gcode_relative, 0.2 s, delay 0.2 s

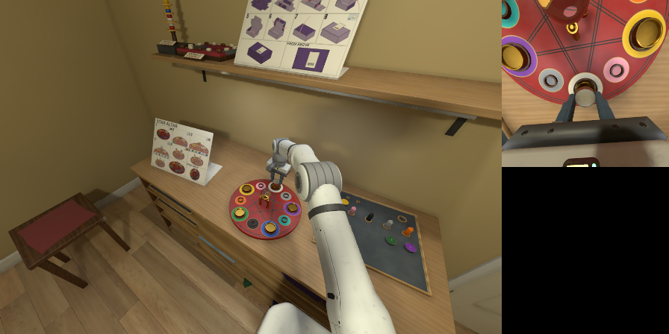R 629 452 68, 1 1 -100, 0 100 1, 37. Base. Camera -5 197 743, 63 42 -65, 55 -83 0

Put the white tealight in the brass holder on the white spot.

G91 G1 X0.0 Y0.2 Z-0.7 A0.0 B0.0 C0.0 S33.5
